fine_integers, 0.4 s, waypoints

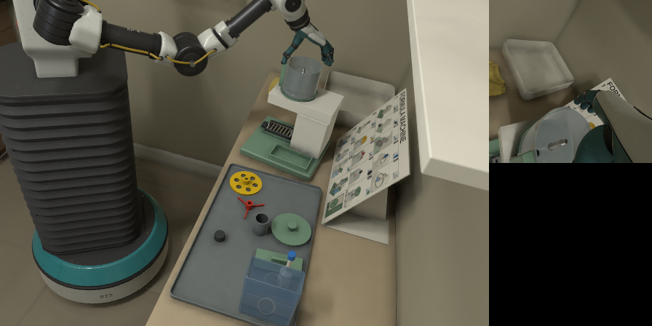R 690 -187 1073, -1 1 -100, 100 3 -1, 96, tips 15 -22 118, 21 115 118, 4 116 119, -12 116 116, -28 111 97. Base. Camera 158 -1181 1633, 27 69 -67, 96 -27 11
68992,-18702,107269,-21690,-22452,5,9600,1474,-2176,11757,2085,11529,11846,386,11569,11944,-1218,11644,11646,-2771,11106,9746,0,0,0

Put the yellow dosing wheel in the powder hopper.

67601,-19924,110979,-21650,-22603,-75,9600,1475,-2253,11748,2085,11594,11867,393,11634,11910,-1211,11651,11652,-2827,11352,9533,-18,0,0
